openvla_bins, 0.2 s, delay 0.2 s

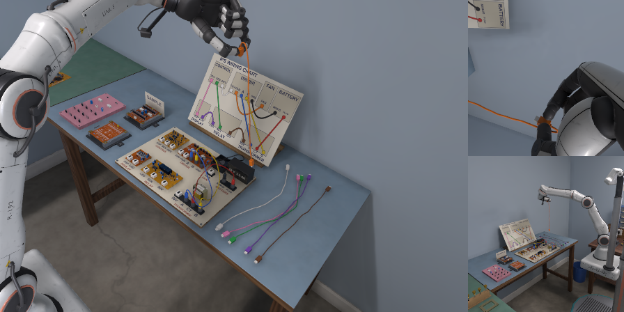R 22 -260 827, 66 75 -7, 62 -49 62, 0, tips 26 52 154, 26 81 157, 9 64 89, -14 61 79, -31 60 72. Base. Camera 1719, 11 -74 -66

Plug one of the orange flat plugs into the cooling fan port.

128 128 128 128 128 128 0 128 128 128 128 128 128 128 128 128 128 128 128 128 128 128 114 144 128
